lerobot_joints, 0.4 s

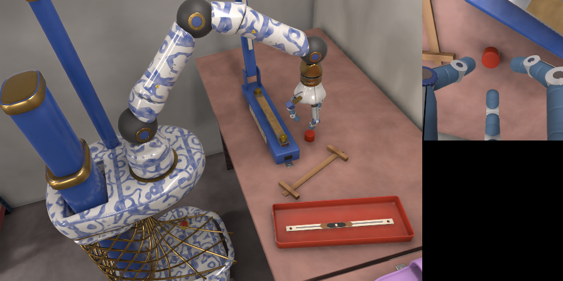R joints -11 37 -26 88 18 60 -103, 570 -61 880, -1 0 -100, 12 99 0, 48, tips 0 -32 147, 28 16 147, -27 16 146. Torso joints 459. Camera 130 -788 1662, 11 70 -71, 94 -30 -15
{"j1.pos": -10.7, "j2.pos": 37.4, "j3.pos": -25.8, "j4.pos": 87.5, "j5.pos": 17.8, "j6.pos": 59.6, "j7.pos": -103.0, "grip.pos": 34, "thumb_x.pos": 0.0, "thumb_y.pos": -31.8, "thumb_z.pos": 146.9, "index_x.pos": 27.6, "index_y.pos": 16.4, "index_z.pos": 146.9, "middle_x.pos": -27.4, "middle_y.pos": 15.8, "middle_z.pos": 146.2, "t1.pos": 459.3}

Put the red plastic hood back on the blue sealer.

{"j1.pos": -9.1, "j2.pos": 42.2, "j3.pos": -23.5, "j4.pos": 86.4, "j5.pos": 19.3, "j6.pos": 55.4, "j7.pos": -104.3, "grip.pos": 34, "thumb_x.pos": 0.0, "thumb_y.pos": -31.6, "thumb_z.pos": 146.9, "index_x.pos": 27.8, "index_y.pos": 16.2, "index_z.pos": 146.5, "middle_x.pos": -27.4, "middle_y.pos": 15.6, "middle_z.pos": 146.2, "t1.pos": 459.3}
